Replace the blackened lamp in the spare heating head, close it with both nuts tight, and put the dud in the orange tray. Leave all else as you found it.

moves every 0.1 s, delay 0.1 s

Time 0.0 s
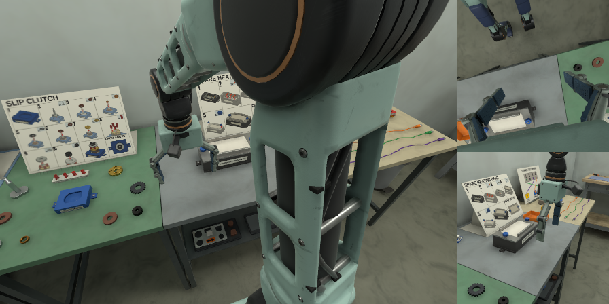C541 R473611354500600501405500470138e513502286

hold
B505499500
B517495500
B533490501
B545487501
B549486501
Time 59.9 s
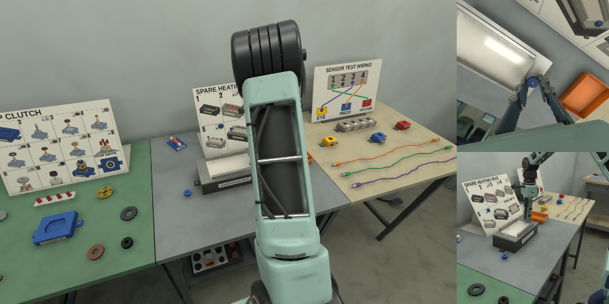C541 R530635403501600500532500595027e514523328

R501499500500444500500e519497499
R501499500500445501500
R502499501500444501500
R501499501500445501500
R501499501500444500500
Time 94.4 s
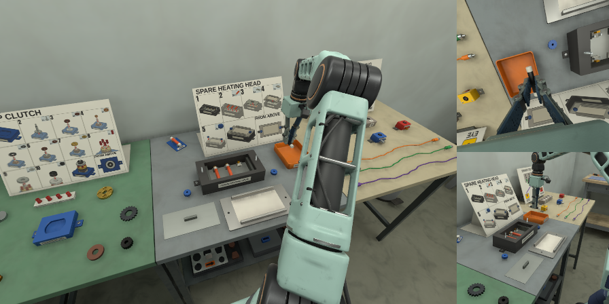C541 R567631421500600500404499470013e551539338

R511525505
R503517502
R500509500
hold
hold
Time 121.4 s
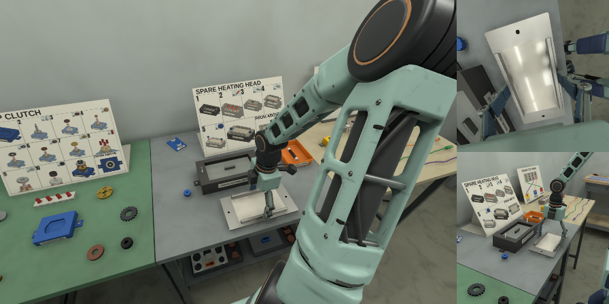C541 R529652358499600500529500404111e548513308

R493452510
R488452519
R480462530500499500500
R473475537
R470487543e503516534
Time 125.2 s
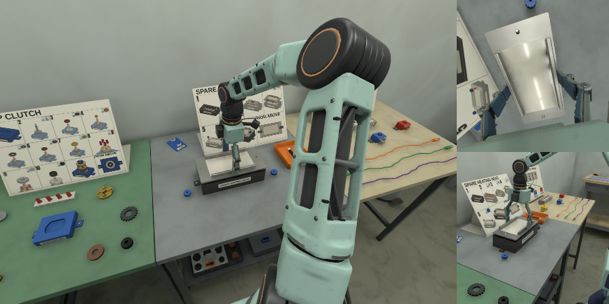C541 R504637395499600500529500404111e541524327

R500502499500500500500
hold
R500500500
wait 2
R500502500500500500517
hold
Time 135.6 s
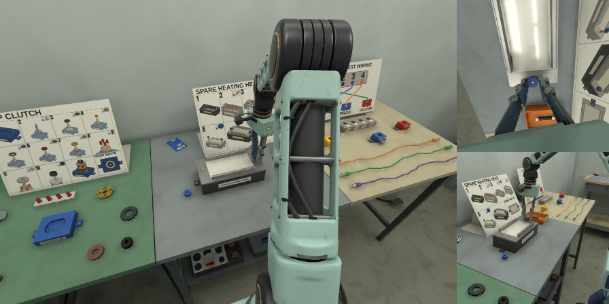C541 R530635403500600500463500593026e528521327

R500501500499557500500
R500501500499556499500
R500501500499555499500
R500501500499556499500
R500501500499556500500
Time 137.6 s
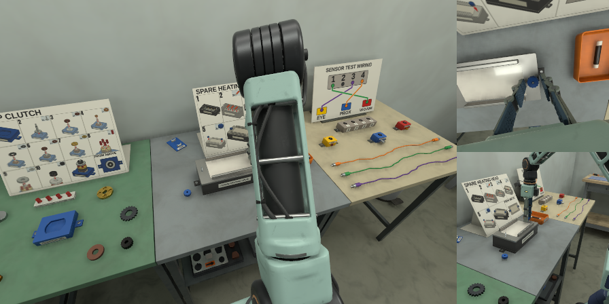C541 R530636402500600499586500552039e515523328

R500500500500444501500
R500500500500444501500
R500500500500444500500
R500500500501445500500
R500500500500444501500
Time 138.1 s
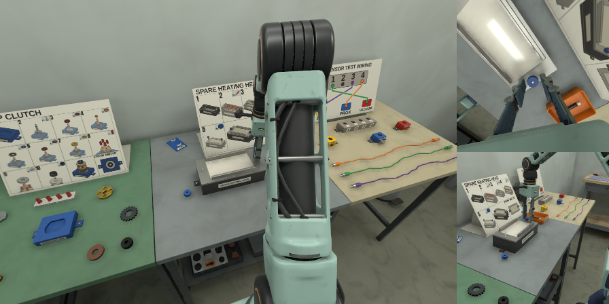C541 R530635402501600500497500600039e523522327

R500499500500445501500
R500500500500445501500
R500500500501445500500
R500500500501443500500e519501499
R500499500500444500500
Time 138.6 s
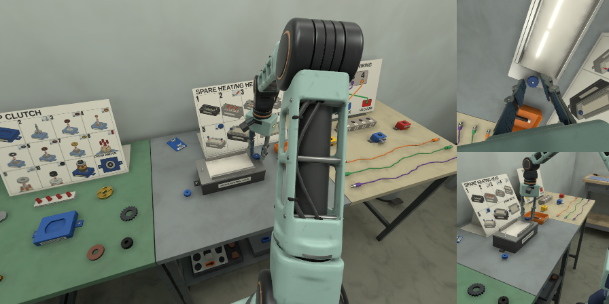C541 R530635403501600501412500548039e531522327

R501500500500445500500
R500500500500444501500
R500500500500444501500
R500500500500444500500
R500500500500444500500
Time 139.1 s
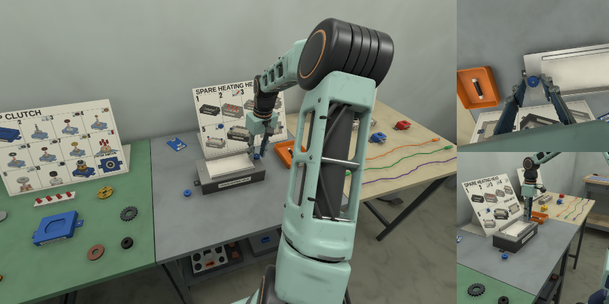C541 R530635403500600501409500458039e540523326

R500500500500444501500
R500500500501445501500
R500500500501443501500
R500500500501445500500e519508501
R500500500500444500500
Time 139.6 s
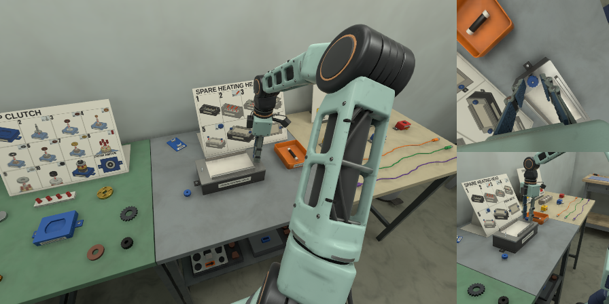C541 R531635403499600500502500400039e548525327

R500500500500444500500
R500500500501444500500
R500500500501445501500
R500500500500444501500
R501500501500445500500
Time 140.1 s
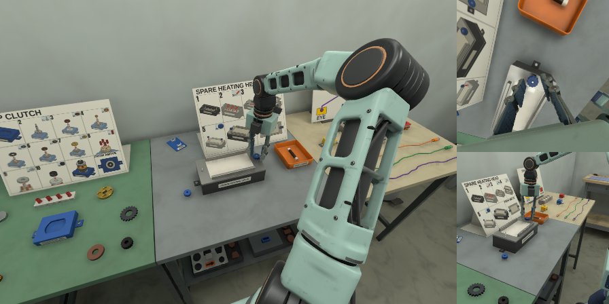C541 R530635403499600500587500452039e558530327

R500500500501446500500
R500499500501457501500e514510501
R500500500500470500500
R501500500500485500500
R500500500500495500500
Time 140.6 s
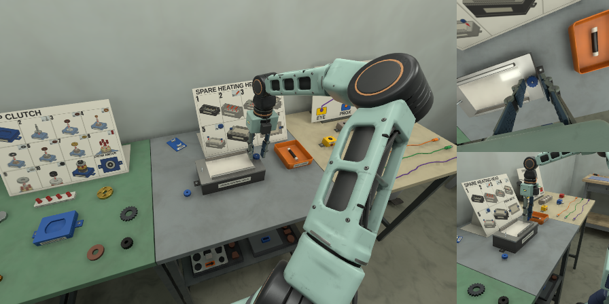C541 R530635403500600499596500527039e564536328

hold
hold
R499500500500501500478
hold
R500500500500500500500
hold
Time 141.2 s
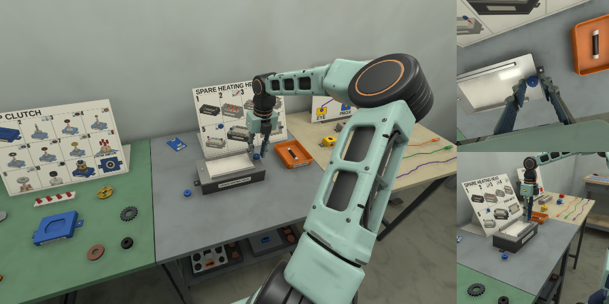C541 R530635403500600499596500528034e565536328

hold
hold
R501500500500504500500
R501500500500523500500
R501501500500544500500
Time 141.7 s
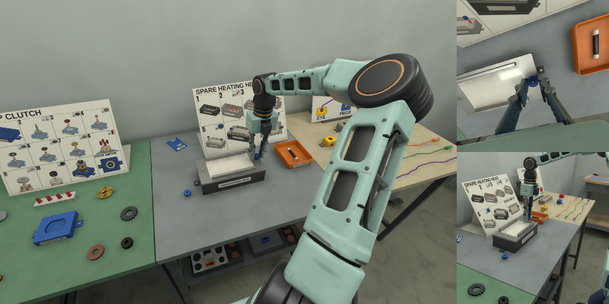C541 R530635403500600499596500526027e565536328

R500501500499554500500
R500501500499556500500e486491499
R500501500499556500500
R500501500499556499500
R500501500499556499500
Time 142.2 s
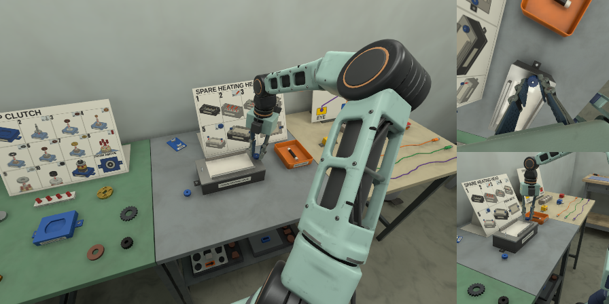C541 R530635403499600500578501438027e557530327

R500501500499556499500
R500501500499555499500
R500501500499557499500
R500501500498556499500e486496502
R500502500498555500500
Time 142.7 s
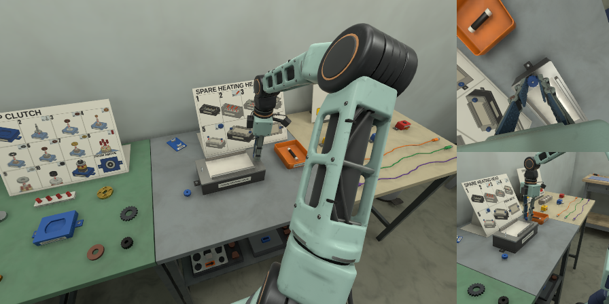C541 R530635403499600501484501401027e548525326

R500502500499556500500
R500502500499556500500
R500502500499556500500
R500502500499555500500
R500502500499555500500
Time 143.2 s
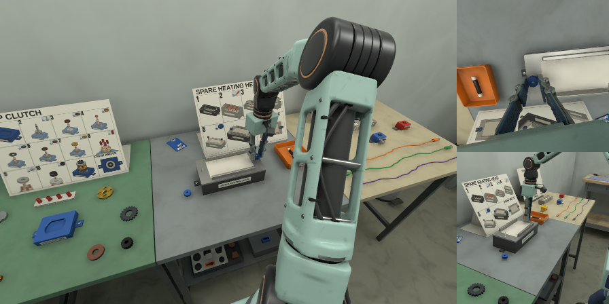C541 R530635403500600502407501464027e539522326

R500502500499556500500
R500502500499556500500
R501502500499556500500
R501502500499556500500e489502502
R501502500499556500500
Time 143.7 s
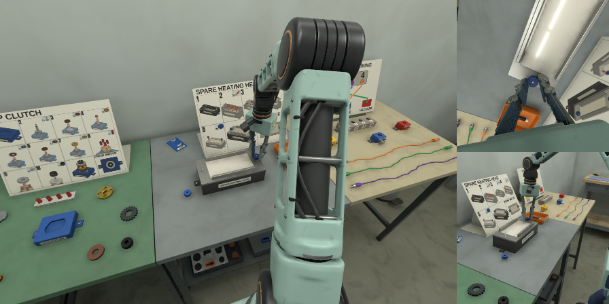C541 R530635403501600501422500562027e530521327

R501502500499556500500
R501502500499556499500
R501502500499556499500
R501502500499555499500
R501502500499556499500
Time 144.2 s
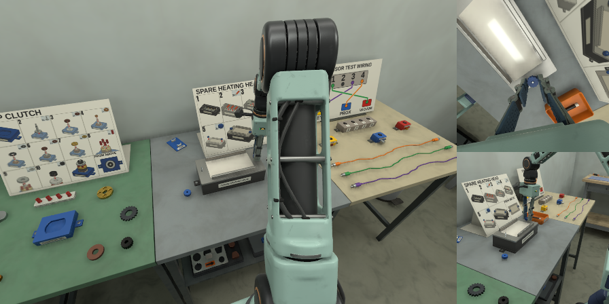C541 R530635403500600500515500599027e523522327

R500502500499556499500
R500502500499555499500
R501502500499554500500e488504503
R501502500499542500500
R500502500499530500500
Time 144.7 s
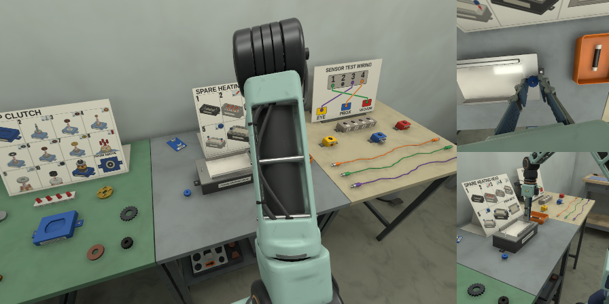C541 R530635403500600500593500537027e515523328

R500502500499515500500
hold
hold
R500502500499500500515
R500502500499500500512
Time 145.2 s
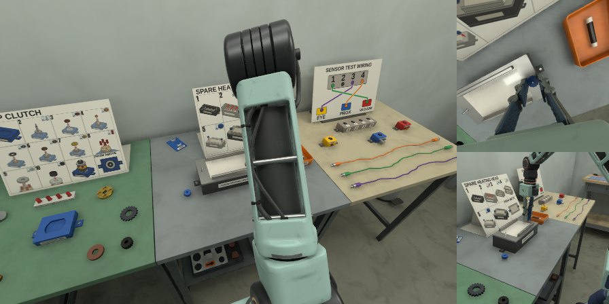C541 R530635403500600500599500510027e512524328

hold
R500501500
R500500500500495500500
R500500500500476500500
R500500500500456501500
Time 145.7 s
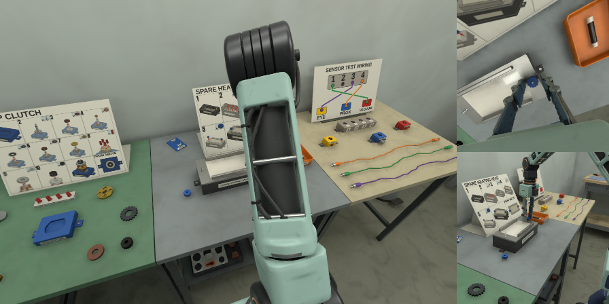C541 R530635403500600499599500513042e513524328

R500500500501446501500
R500500500501445500500
R500500499500444500500
R500500500500445500500
R501500500500444501500e519498499
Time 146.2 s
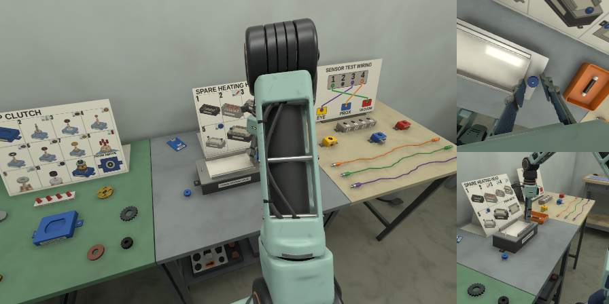C541 R530635403501600500548500588039e519522328

R500500500500443501500
R500500500500444501500
R499500500500444500500
R500500500500445500500
R501500500500444501500
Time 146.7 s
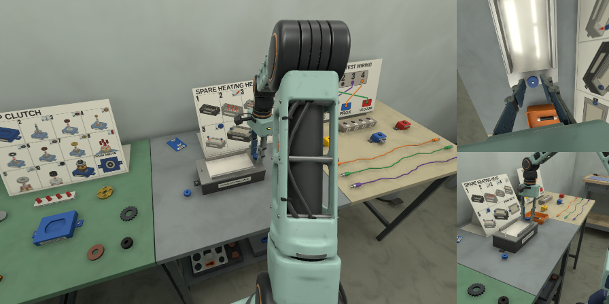C541 R530635403501600500448501586039e528522327

R501500500500444501500
R500500500501444501500
R499500500501444501500
R500500500500444500500e519503500
R500500500500444500500
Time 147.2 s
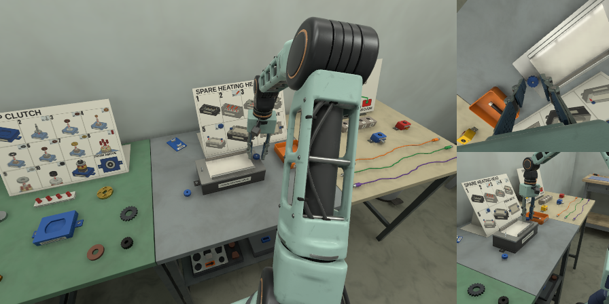C541 R530635403500600501400500498039e536522326

R500500500500443500500
R500500500501445500500
R500500500501444501500
R501500500500444501500
R501500500500445500500
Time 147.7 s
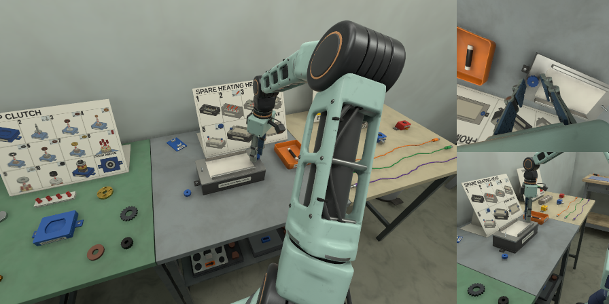C541 R530635403500600501452501412039e545524326

R500500500501445500500
R500500499500444500500
R500500500500445500500e519510502
R500500501501444501500
R500500500501444501500
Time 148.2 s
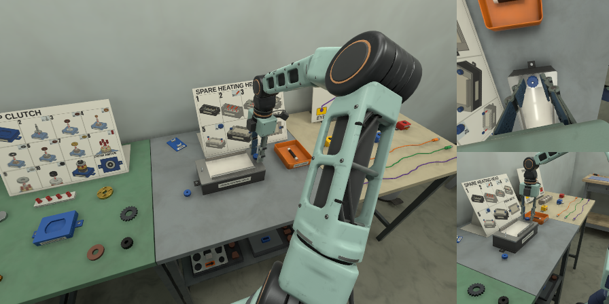C541 R530635403500600500552500414039e554528327

R500500499500444500500
R500500500500444500500
R500500501500447501500
R500500500501458501500
R500500500501471500500
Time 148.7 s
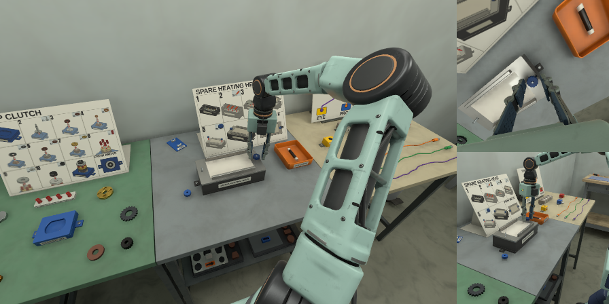C541 R531635403500600499600500501039e563534328

R500500500500485500500
R500500500500495500500
hold
R500500500
hold
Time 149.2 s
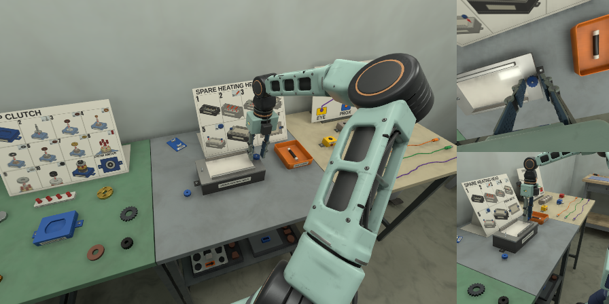C541 R531636403500600499596500529039e565536328

hold
hold
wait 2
R500501500500500500479
hold
hold
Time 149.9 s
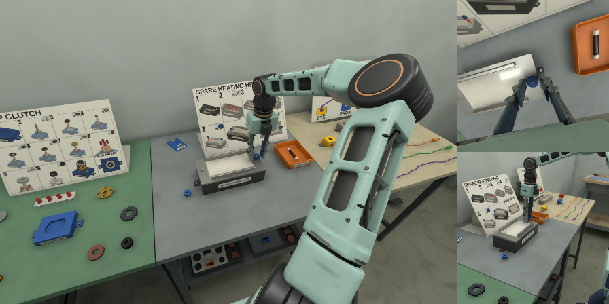C541 R531636403500600500596500528033e565536328

hold
hold
hold
R500500501500512500500
R500500501500535500500e493495499
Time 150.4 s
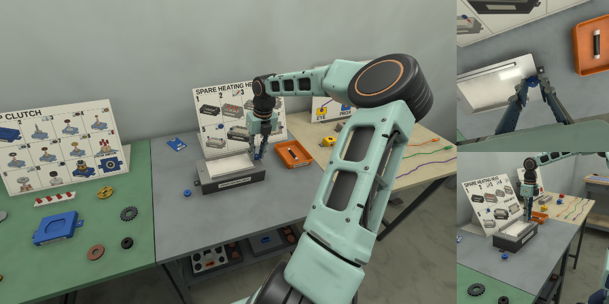C541 R530636403500600499596500527027e565536328

R500500501499551500500
R500500501499556500500
R500500501499556499500
R500500501500555499500
R500500501499556499500
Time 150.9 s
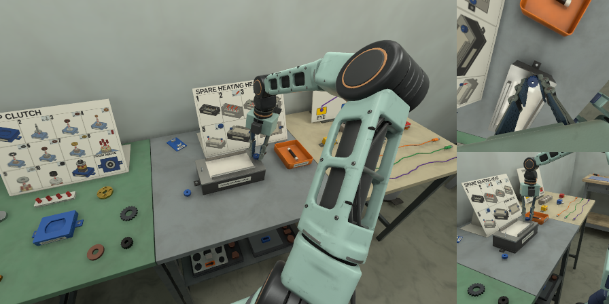C541 R530635403499600500578501437027e558531328

R500500501499555499500
R500500501499555499500e484492500
R500500501499556499500
R500500501499556499500
R500500501499556499500
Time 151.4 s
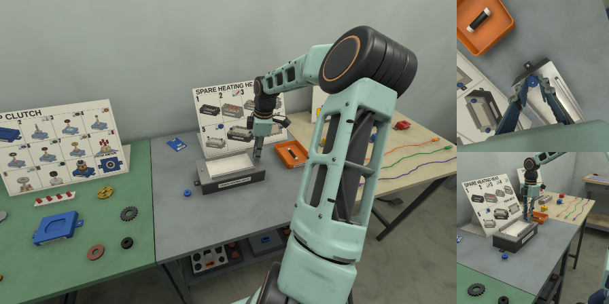C541 R530636403499600501485501401027e549526327

R500500501499557500500
R500500501499556500500
R500500501499556500500e486498502
R500500501499555500500
R500500501499556500500
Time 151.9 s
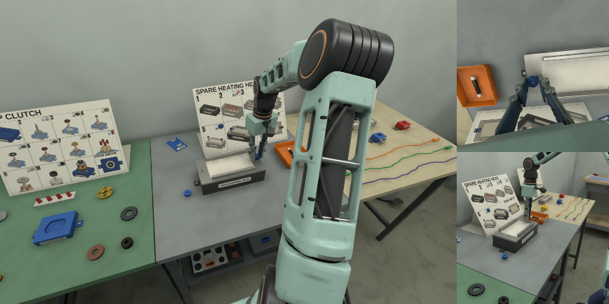C541 R530636403500600501407501463027e540523326

R500500501499557500500
R500500501500556500500
R500500500500555499500
R500500501500556499500
R500500501499556499500
